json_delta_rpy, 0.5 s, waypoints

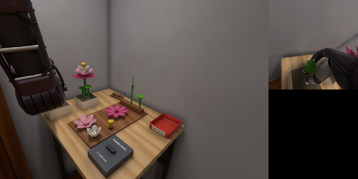R 463 37 102, -2 10 -100, 100 -1 -2, 48, tips 12 9 105, 20 70 105, 5 68 105, -8 36 48, -19 35 43. Base. Camera -127 -368 402, 92 0 -38, 3 -100 7

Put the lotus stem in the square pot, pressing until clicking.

{"arm": {"position": {"x": -0.3, "y": -0.5, "z": 9.1}, "grip": 0.63, "thumb": {"thumb_x": 0.0, "thumb_y": -0.8, "thumb_z": 0.0}, "index": {"index_x": 0.0, "index_y": 1.3, "index_z": -0.1}, "middle": {"middle_x": 0.0, "middle_y": 3.1, "middle_z": 0.0}, "ring": {"ring_x": 0.1, "ring_y": -1.8, "ring_z": 7.2}, "little": {"little_x": 0.5, "little_y": -1.7, "little_z": 5.3}}, "base": {"forward": -0.1, "left": -0.1, "turn_left": 0.0}}
